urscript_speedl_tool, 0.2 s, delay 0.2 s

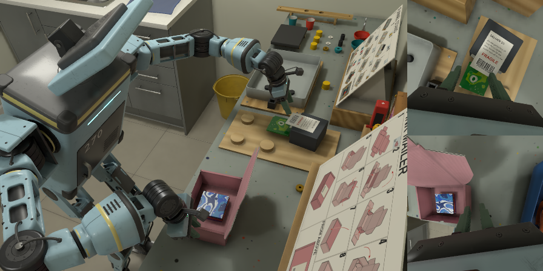R -90 913 554, 32 94 14, -9 17 -98, 20. L 270 954 1120, 39 92 -8, -26 3 -97, 62. Base. Camera 1085, -5 70 71, 100 7 0

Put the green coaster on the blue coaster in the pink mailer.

speedl(in_tool([0.000, 0.000, 0.000, 0.00, 0.00, 0.00]), a=5) # right
rq_move(208) # right
speedl(in_tool([-0.063, 0.022, 0.128, -0.14, -0.35, 0.28]), a=5) # left
rq_move(2) # left
set_base([0.000, 0.000, 0.00])
